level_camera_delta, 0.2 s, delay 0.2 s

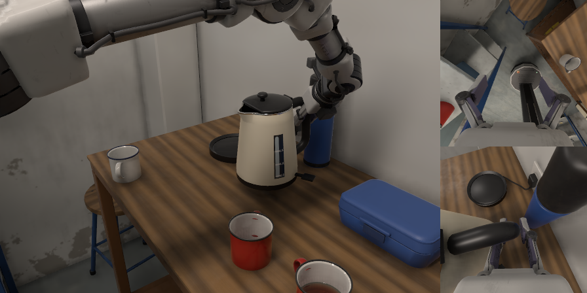R 206 358 893, -19 71 67, 96 0 27, 24. L -625 151 1073, 0 100 0, 98 0 -20, 96. Camera 528, -2 43 90, 100 4 0

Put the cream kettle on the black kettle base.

R459491558495525508476 L498500499
